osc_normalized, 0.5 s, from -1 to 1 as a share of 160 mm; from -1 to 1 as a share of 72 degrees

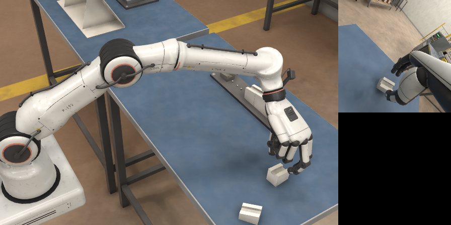R 735 -342 89, -13 -1 -99, 11 -99 0, 61, tips 21 25 176, 33 107 178, 9 107 178, -14 57 94, -30 56 85. Base. Camera -10 -939 1050, 38 65 -66, 86 -51 0

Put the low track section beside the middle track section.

[-0.007, -0.005, -0.058, 0.000, -0.001, -0.004, 0.11, 0.000, 0.000, 0.000, 0.000, 0.000, 0.000, 0.000, 0.000, 0.000, 0.000, 0.000, 0.000, 0.000, 0.000, 0.000, 0.000, 0.000, 0.000]
